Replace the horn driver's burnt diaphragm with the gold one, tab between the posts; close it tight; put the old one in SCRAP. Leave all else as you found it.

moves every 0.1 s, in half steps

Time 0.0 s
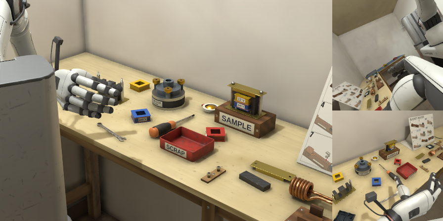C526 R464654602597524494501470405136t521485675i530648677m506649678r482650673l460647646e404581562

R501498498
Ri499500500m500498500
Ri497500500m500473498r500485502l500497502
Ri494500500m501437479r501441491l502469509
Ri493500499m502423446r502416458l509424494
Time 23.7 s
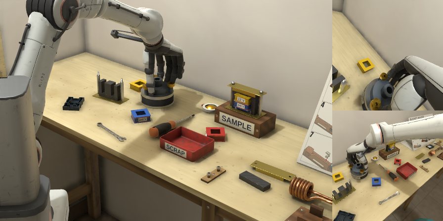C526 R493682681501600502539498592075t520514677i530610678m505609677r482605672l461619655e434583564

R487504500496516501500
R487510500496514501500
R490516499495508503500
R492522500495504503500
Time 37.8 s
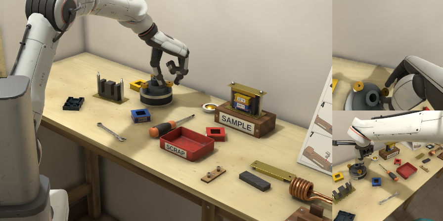C526 R503678678500600500595500533015t521541676i522593678m509562606r486557594l470555585e431586571

Rt500504500i500497500
R499498497500498500500i500496500
R499498497500492500500t500504500i500496500
R501496498501480498500t500499500i500496500
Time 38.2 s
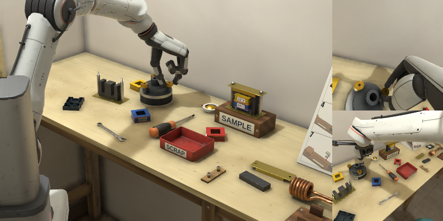C526 R503678678500600500594500535010t521545677i522589678m509562606r486557594l470555585e431586571

R501496498501466498500t500501500i500499500m500500499
R501498498500454500500t500506498i501495498m500500497r500500497l500500498
R499498497500448500500t501512497i502491497m500499495r500500496l500500496
R501496498502448501500t501512497i502489497r500500496l501500496
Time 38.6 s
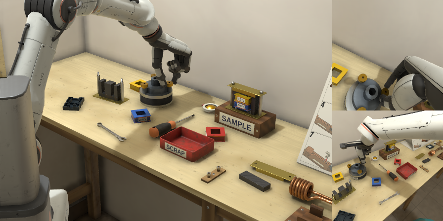C526 R503678678501600499578500563008t522546676i522588678m509562603r486557592l470556583e432584566

R501496498502450501500t500512497m500500495r500500496l501501496
R501496498502454501500m500500495r500500496l501501496
R503496499502456501500r500501496
R503496499502456501500m500500496r500501496l500501497
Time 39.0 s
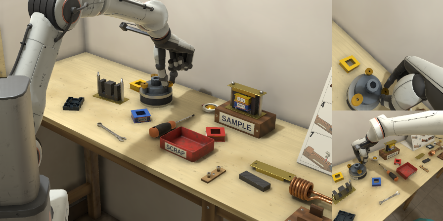C526 R503678678501600499551501586008t522546676i523587678m509562597r486557587l470557578e436584564

R503496499502456501500m500500496r500501496l500501497
R503496499502454501500
R503496499501452503500m500500496r500501496l500501497
R503496499501448503500
